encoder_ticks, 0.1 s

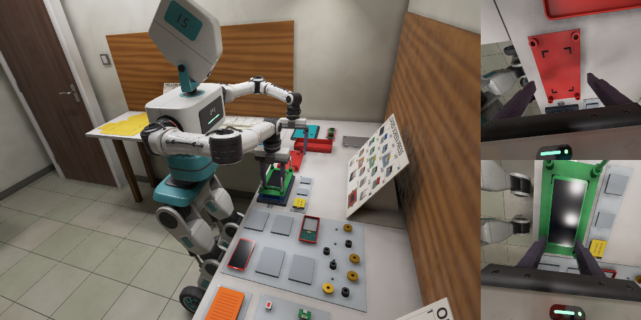R joints 98 19 -103 104 -85 78 -5, 395 -32 872, 0 0 -100, 100 -1 0, 65. L joints 76 71 -82 112 95 -78 -50, 410 280 860, 1 -26 -97, 100 2 0, 122. Torso joints 327. Base. Camera 632 -896 1516, -34 80 -50, 93 35 -9
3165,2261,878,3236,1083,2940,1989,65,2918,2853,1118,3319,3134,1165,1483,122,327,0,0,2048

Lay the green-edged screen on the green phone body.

3162,2261,876,3236,1080,2937,1989,51,2917,2852,1118,3318,3134,1165,1483,122,327,0,0,2048
